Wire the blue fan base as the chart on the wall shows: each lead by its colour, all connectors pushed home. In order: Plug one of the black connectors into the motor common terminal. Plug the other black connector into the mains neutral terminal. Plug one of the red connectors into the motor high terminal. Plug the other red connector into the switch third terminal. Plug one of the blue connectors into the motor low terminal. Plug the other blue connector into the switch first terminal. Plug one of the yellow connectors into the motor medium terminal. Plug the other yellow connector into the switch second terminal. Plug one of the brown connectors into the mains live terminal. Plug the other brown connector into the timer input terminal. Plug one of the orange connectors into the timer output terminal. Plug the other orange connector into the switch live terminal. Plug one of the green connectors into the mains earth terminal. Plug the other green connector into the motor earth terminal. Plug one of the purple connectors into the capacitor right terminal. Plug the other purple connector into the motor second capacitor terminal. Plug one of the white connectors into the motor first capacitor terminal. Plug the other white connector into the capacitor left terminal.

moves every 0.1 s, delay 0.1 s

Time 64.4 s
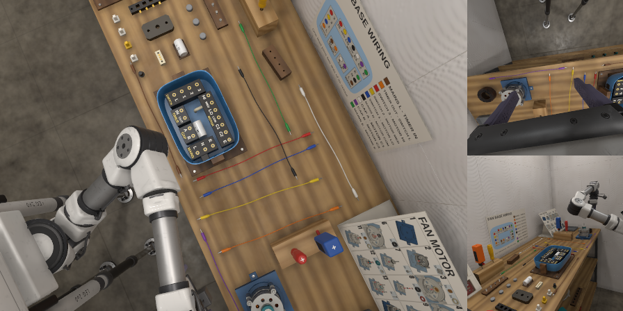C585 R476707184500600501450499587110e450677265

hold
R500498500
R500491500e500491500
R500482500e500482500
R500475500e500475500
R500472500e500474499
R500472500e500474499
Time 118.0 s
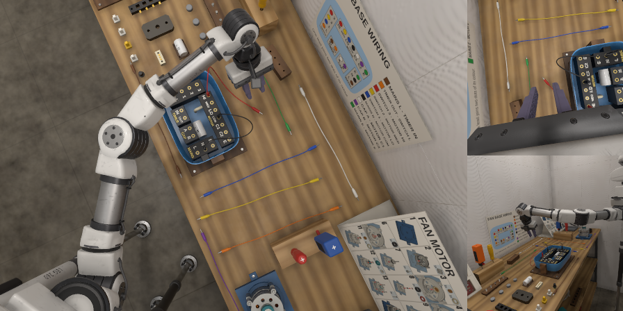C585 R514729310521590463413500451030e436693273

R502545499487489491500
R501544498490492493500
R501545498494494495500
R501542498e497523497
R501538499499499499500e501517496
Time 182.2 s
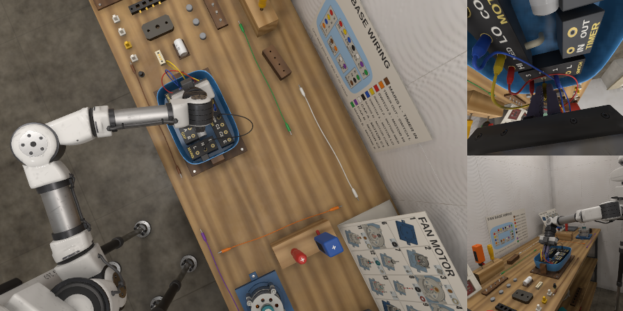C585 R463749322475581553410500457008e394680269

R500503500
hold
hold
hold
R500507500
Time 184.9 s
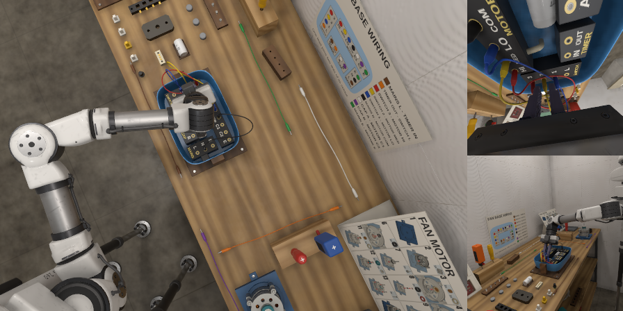C585 R464745318476581553409500458016e393679268

R500452484492497497520e493476491
R498450485488494494500e491482491
R497450486485493492500e491486492
R496450486484493491500e492488493
R496451485483493490500e494489494
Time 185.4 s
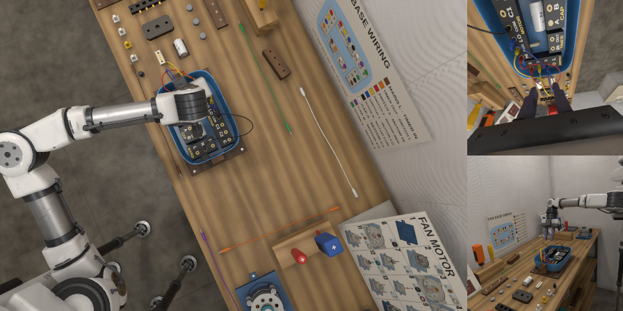C585 R464721310480591537412500452036e390669264

R495452483483492490500e495490494
R495453480484492490500e495491494
R493457475484492490500e491493493
R491463468484493489500e485497492
R489477461485493488500e476504490
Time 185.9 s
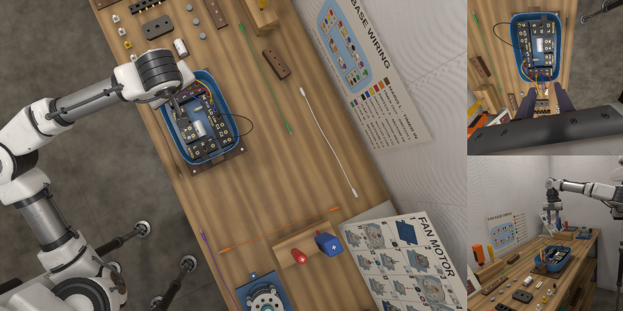C585 R461698300494599508420500440036e386664261

R488491455485492488500e469513488
R487507454485492488500e464523487
R487518455485493488500e462531486
R488526457486493487500e460538484
R489530458486492487500e460544481
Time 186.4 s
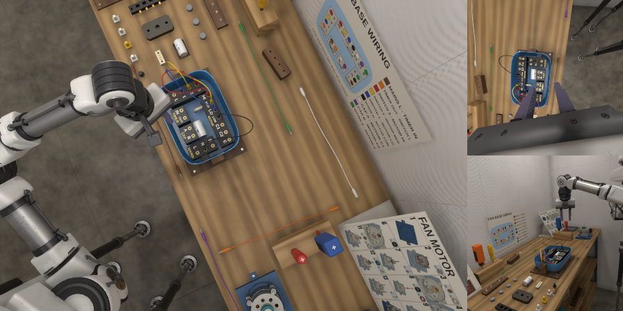C585 R455698278515598484428500431036e371671255

R491535463486492486500e462549478
R492541468486492486500
R495546476487492485500
R497549482488493485500
R499551489488493485500
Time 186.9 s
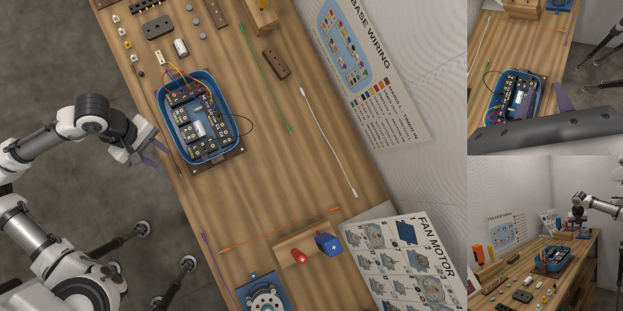C585 R451717262542585467438500421036e353696244

R500553495489493485500e489561468
R500553498489492485500
R500553499490493486500
R501553499493494489500
R502552499496496492500
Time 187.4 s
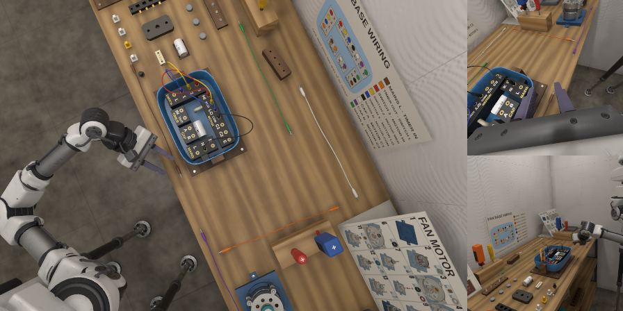C585 R452746259568562460449500414036e349733224

R501547499498498496500
R501541499e504517488
R501531499
R500520499500500501500
R500510500
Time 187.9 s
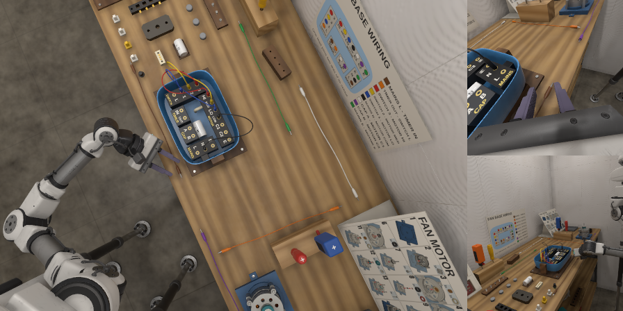C585 R452763259571558460451500413036e351742217

hold
hold
hold
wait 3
R503505497
R506510495
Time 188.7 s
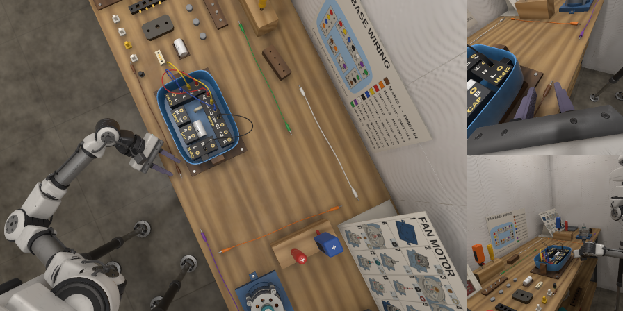C585 R452764259571558460451500413036e351743217

R506511495
R504509498501500501500
R502508499
R502507498
R501505499
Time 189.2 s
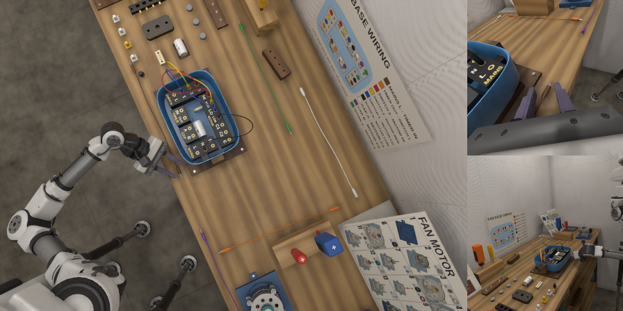C585 R455769257570559460451500413036e352745216

hold
R501502500500500500464
hold
hold
hold
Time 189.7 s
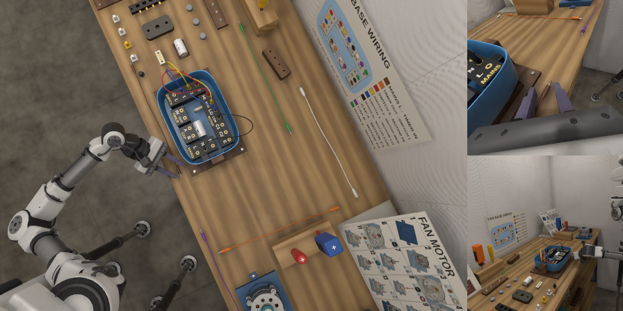C585 R455770257570559460451500413020e352745216

R501502500
hold
hold
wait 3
R500494500
R500484499
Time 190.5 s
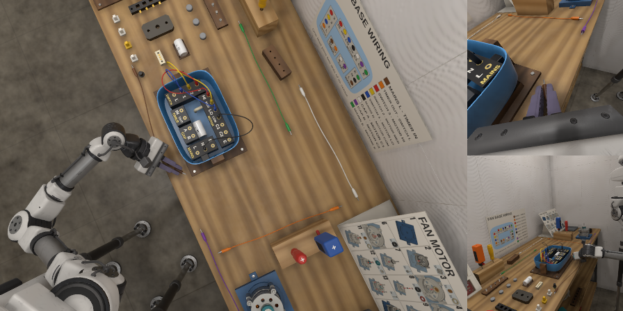C585 R455769257570559460451500413008e352745216

R501469497
R502458496501501502500
R502449495502502505500
R503445495504504507500e494461530
R503444495505504508500e496455532
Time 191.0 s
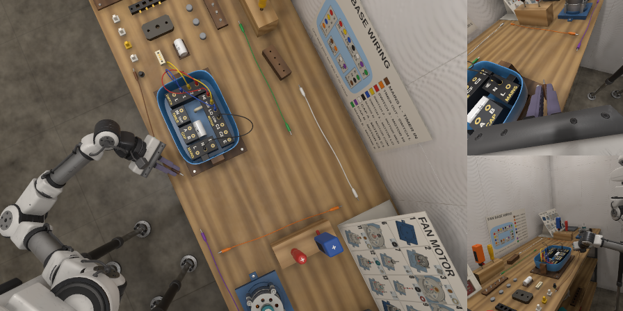C585 R455751255566564461449500414008e350738221

R503443495505504508500e498454531
R503443495505504507500e502455529
R503443495504503505500e504456525
R503444494503502503500e505458520
R503444494501502502500e505460517
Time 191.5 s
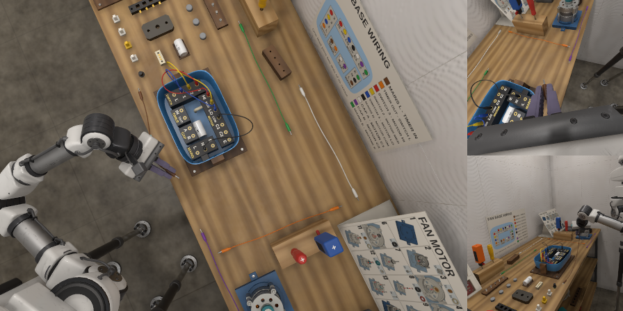C585 R457721252555575463444500417008e350711237

R503444495501502501500
R502444496500501501500
R502444495500501500500
R503443494500503500500
R503444493500505500500
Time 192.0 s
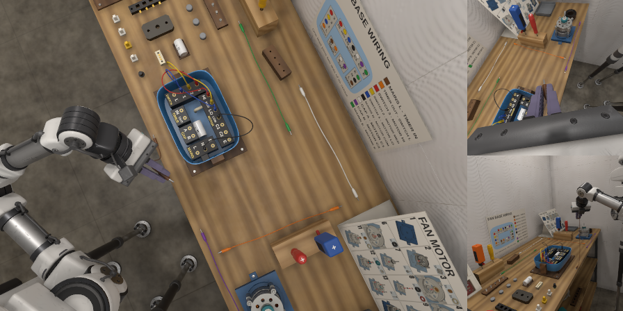C585 R458696250552577463442500418008e353696243

R504444492499506500500e516464512
R506446489499509499500e520465513
R509447485500512499500e526466516
R512450479500515499500e530467517
R515455474499517500500
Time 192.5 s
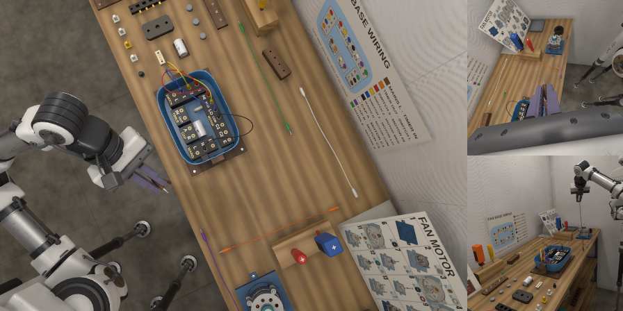C585 R461669244546577456431500428008e362679250

R519462467499519500500
R522469462500520500500
R524478458500520499500e547485521
R526485456499520499500e552493523
R527493455499520500500e560501525
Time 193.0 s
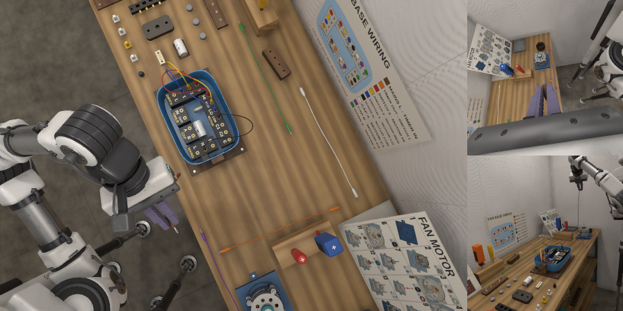C585 R471653227529577443411500454008e382665259

R527499455500520500500e563502521
R526504455501520500500e560498514
R526507456501520500500e562500510
R525514458503520500500e565504507
R524523463504519500500e560506503
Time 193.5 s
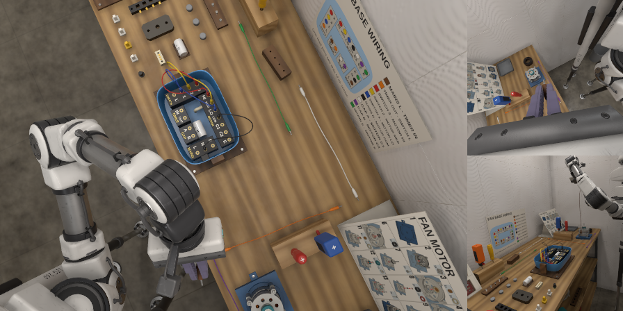C585 R484653204507578438401500488008e412665268

R518532475506519500500
R510539489508518499500
R502542503510517498500
R498540513512516497500e504508502
R495536520513515497500e497505502
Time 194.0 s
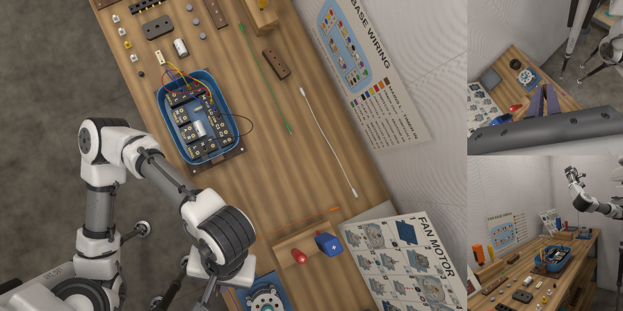C585 R490673198489586451403500523008e434671270

R494532523513515496500e494504502
R493529525513515495500e487500502
R493527527513515494500e477490499
R492525528513515493500e469484497
R492524530512515493500e470491498
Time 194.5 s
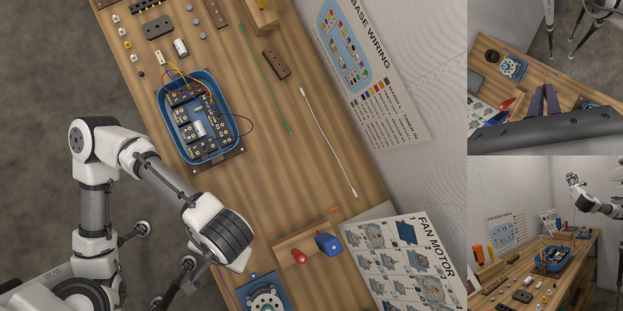C585 R487686210486595472411500545008e429670270

R491523532512515493500e469495499
R491522533511515492500e466496497
R491521535510516492500e460494495
R490522536509517492500e459498494
R490522538508517492500e461506495
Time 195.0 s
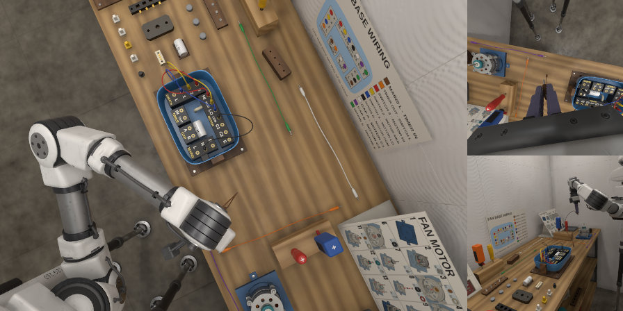C585 R482698226493599492427500568008e412667269

R490522538507518492500e460509494
R490520538506518493500e458505490
R490519536506518492500e461511490
R490518534506517491500e465526494
R491518533506517490500e468538497
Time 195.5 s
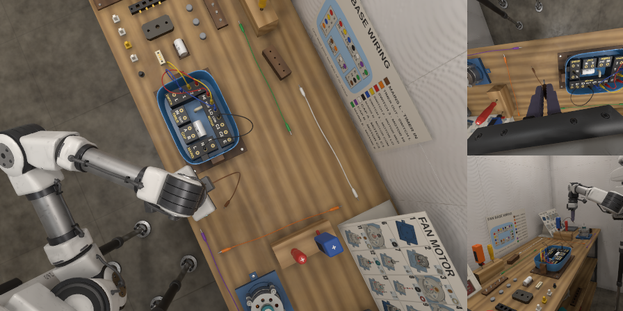C585 R477708244506600503451500587008e391670265

R491517532505516489500e470543495
R491517530505516488500e470544491
R492517528504515488500
R492517526504514487500
R493517524503514486500
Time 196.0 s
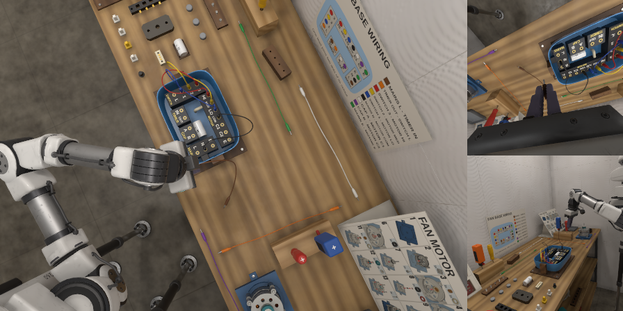C585 R473717260529596506479501598008e373696260

R494518521503514485500
R495520518502513485500
R496520515502512486500
R497513509501508491500
hold
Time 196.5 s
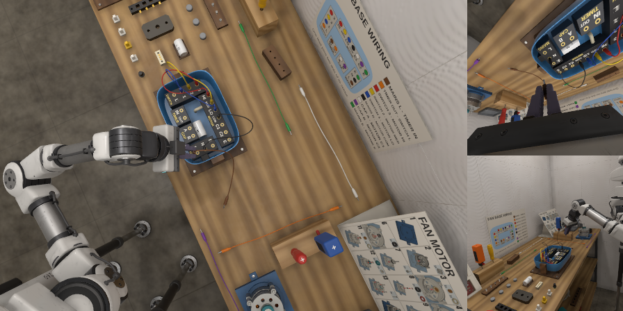C585 R470726268551586500501500600008e365721250

hold
hold
R499517505500503495500e495519488
R497533509500507492500
R497542508499506493500
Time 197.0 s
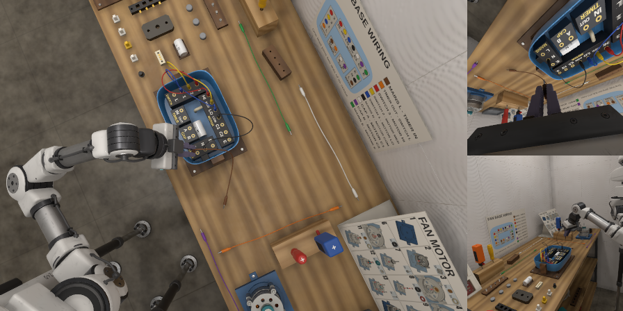C585 R470730269554584498504500600008e364723249

R499539504500503497500
R500531501
R499521500
R499511500500500500500
hold
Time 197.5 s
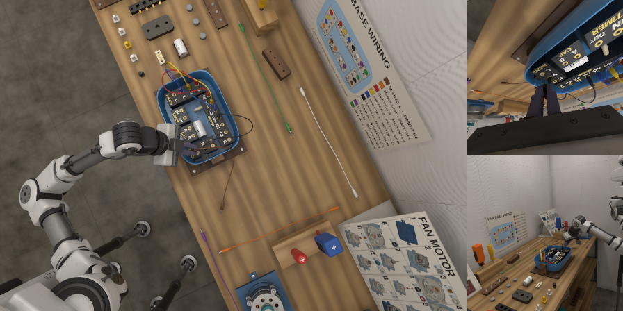C585 R469746271558581495508500600008e363739239

hold
hold
hold
hold
hold
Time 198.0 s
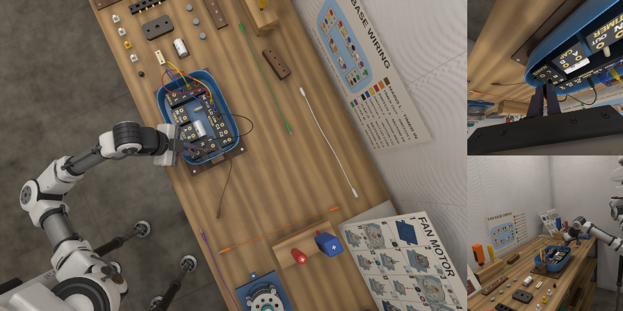C585 R469746271558581495508500600008e363739239

hold
hold
hold
hold
hold
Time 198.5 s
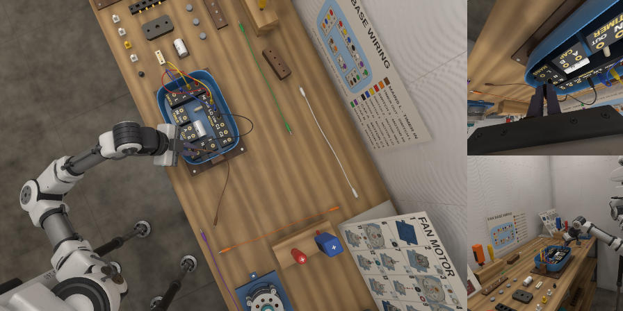C585 R469746271558581495508500600008e363739239

hold
hold
hold
hold
hold
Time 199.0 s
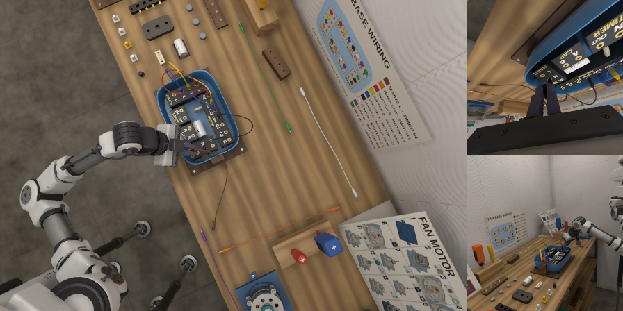C585 R469746271558581495508500600008e363739239

hold
hold
R501503499
R502505499
R501507499e499501497
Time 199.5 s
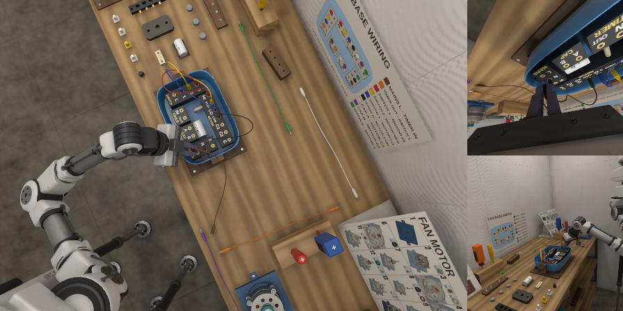C585 R470747271558581495508500600008e363739239

R500507500
R500508500
R500508500
R500505500
hold
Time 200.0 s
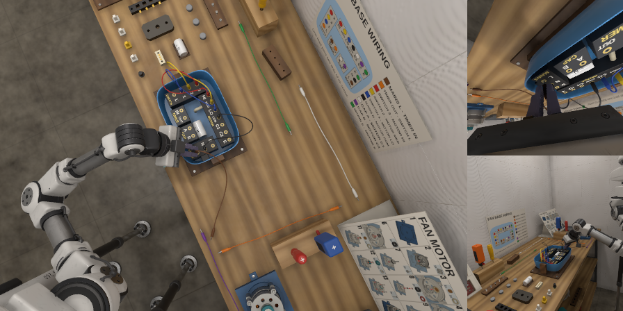C585 R470750271559581495508500600008e363741237

hold
R500508500
R500514500500500500500
R500517500
R501517500
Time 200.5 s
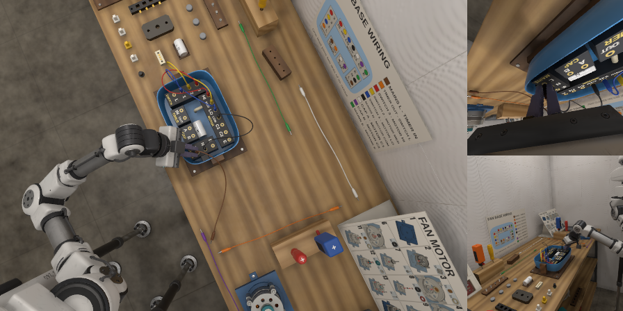C585 R470752271560579495508499600008e363743234

R501515500
R501513500
R501506500
R501498500
R500497500
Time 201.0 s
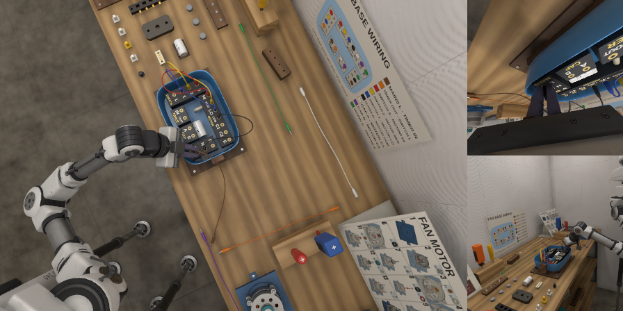C585 R470753271560580495508500600008e363743235

hold
R500497500
hold
hold
hold
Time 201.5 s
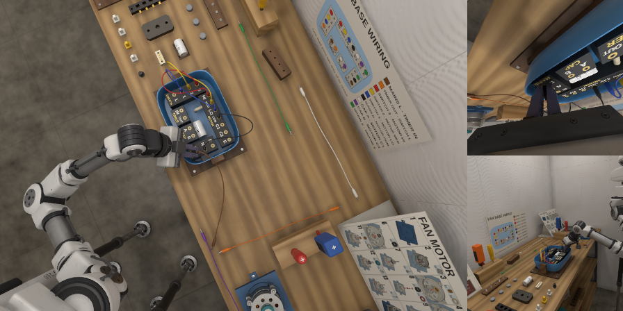C585 R470753271558581495509500600008e363743236

hold
hold
hold
hold
hold
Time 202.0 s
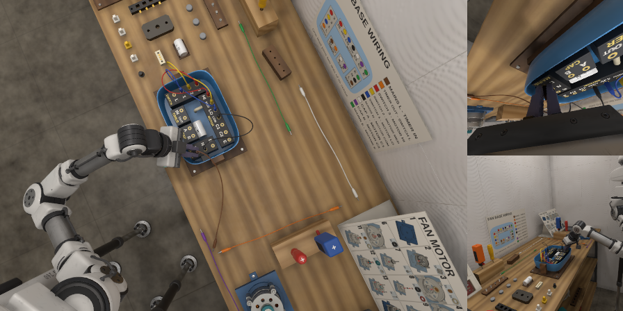C585 R470753271558581495509500600008e363742236

R500498500500500499510
R500499500500500500508
R500497500
R500496500
R500497500
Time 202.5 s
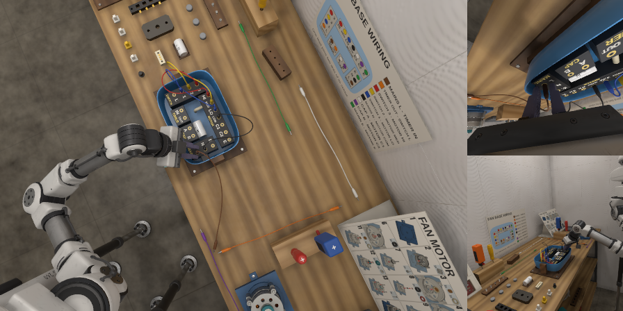C585 R470752271558581495509500600018e363742236

hold
hold
R500501500500500500484
hold
hold
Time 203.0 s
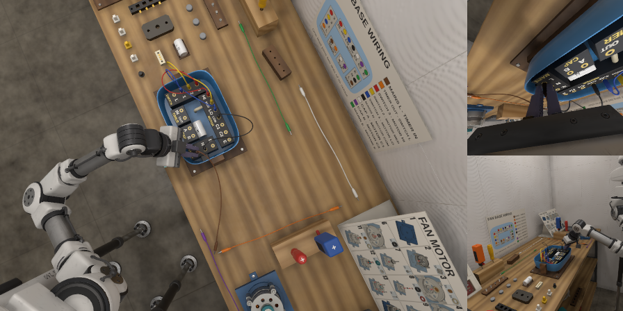C585 R470751271558581495509500600008e363742236

hold
hold
hold
R500503500
R500506500
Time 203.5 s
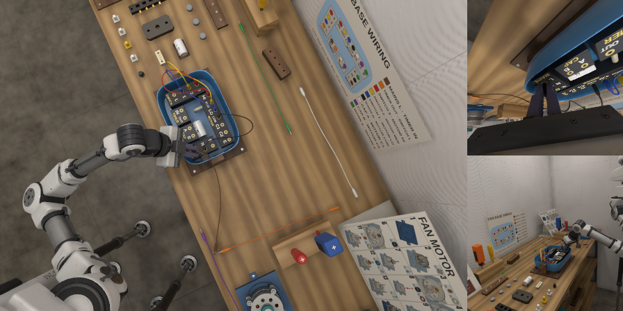C585 R470751271558581495509500600008e363742236

R500511500
R501515500e499503497
hold
hold
R501506500
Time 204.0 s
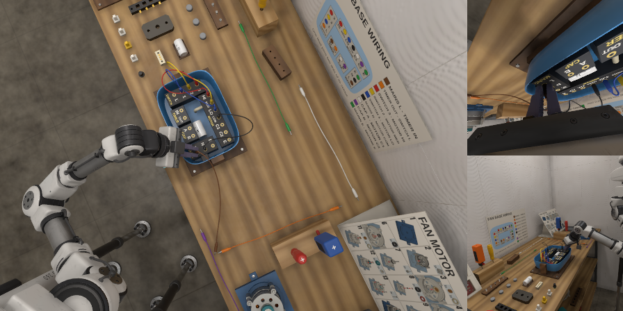C585 R470752271561579495508499600008e363743235

R501501500
R501499500
hold
hold
hold
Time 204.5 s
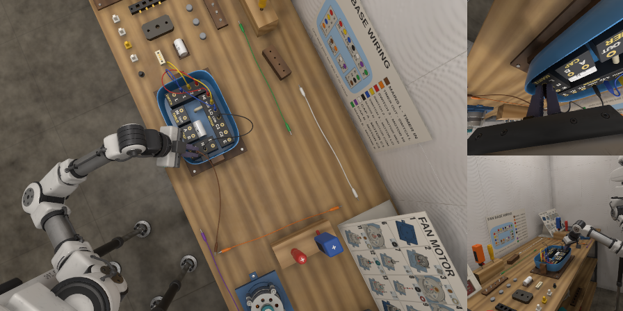C585 R470752271558581495509500600008e363742236

R500500500500500500510
R500500500500500500508
hold
hold
hold
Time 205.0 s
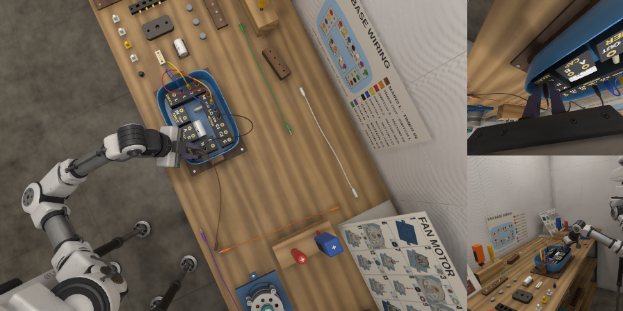C585 R470752271558581495509500600016e363741236

hold
hold
hold
hold
hold
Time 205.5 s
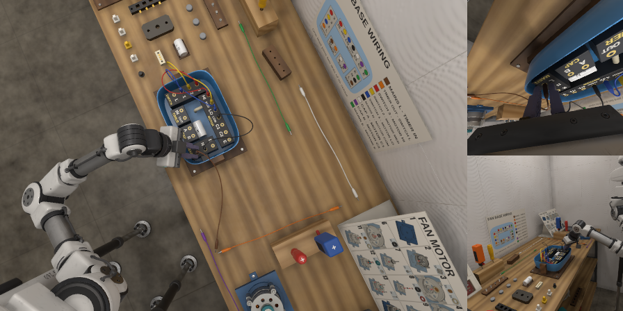C585 R470752271558581495509500600016e363741236

hold
hold
hold
hold
hold
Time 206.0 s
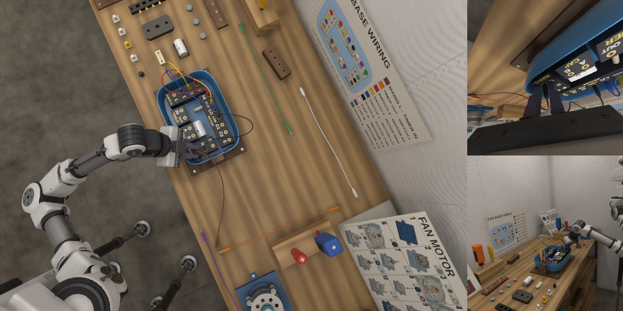C585 R470752271558581495509500600016e363741236

hold
hold
hold
hold
hold
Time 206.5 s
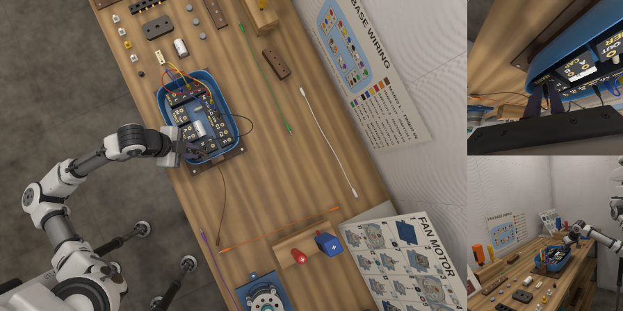C585 R470752271558581495509500600016e363741236

hold
hold
hold
hold
hold
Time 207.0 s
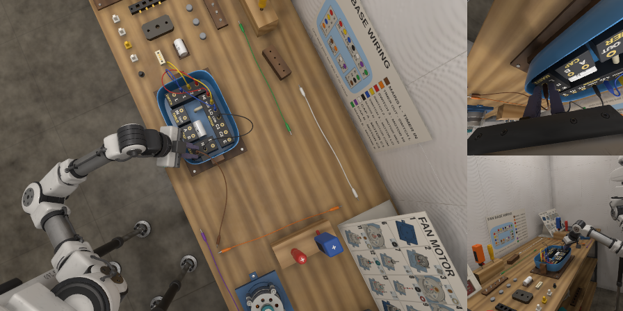C585 R470752271558581495509500600016e363741236

hold
hold
hold
hold
hold
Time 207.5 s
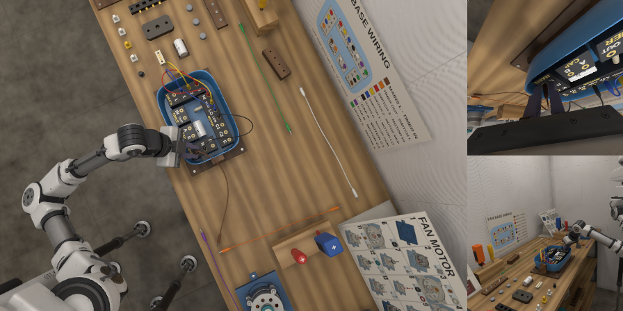C585 R470752271558581495509500600016e363741236

hold
hold
hold
hold
hold
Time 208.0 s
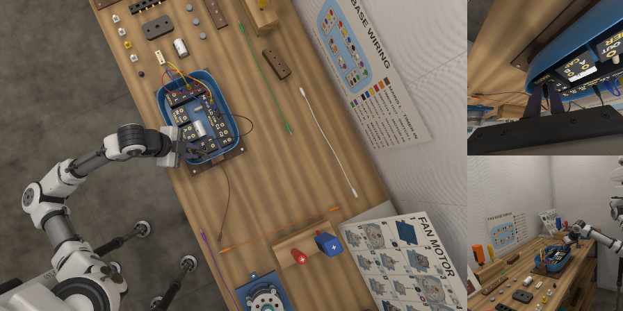C585 R470752271558581495509500600016e363741236

hold
hold
hold
hold
hold
